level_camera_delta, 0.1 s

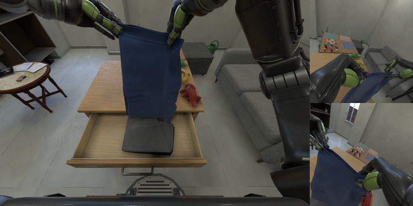R 49 146 393, -28 95 17, -13 -22 97, 0, tips 18 34 126, 22 51 126, 7 49 126, -12 46 122, -28 88 110. L -107 116 397, 85 52 -7, -8 0 -100, 0, tips 13 -38 125, 22 -51 126, 1 -51 127, -12 -47 122, -28 -49 109. Base. Head 0 50. Camera 1335, 0 77 64, 100 0 0

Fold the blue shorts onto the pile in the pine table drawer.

R501501501500501500499t502542479i497477489m498490494r500500500l500501500 L499499500500500500500t507463480i496523489m504513493r500499500l500499500 B500500500
